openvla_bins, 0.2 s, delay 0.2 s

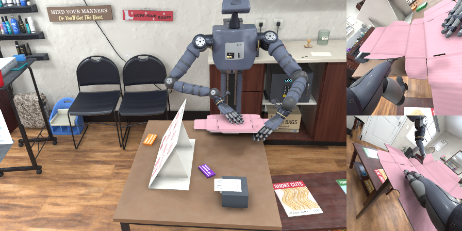R 375 49 2022, 21 94 27, 53 13 -84, 32, tips 56 104 75, 27 144 96, 4 156 98, -18 147 95, -40 121 88. L 538 123 1791, 2 88 48, 91 -21 35, 88, tips 23 -45 80, 26 -143 97, 4 -153 102, -18 -145 97, -39 -123 85. Base. Camera 1828, -6 -87 -49

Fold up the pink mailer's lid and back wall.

128 128 128 128 128 128 41 128 128 128 128 128 128 128 127 129 128 127 129 128 129 127 129 101 128 129 145 137 238 128 128 128 129 130 131 128 128 128 128 128 128 128 128 128 128 128 128
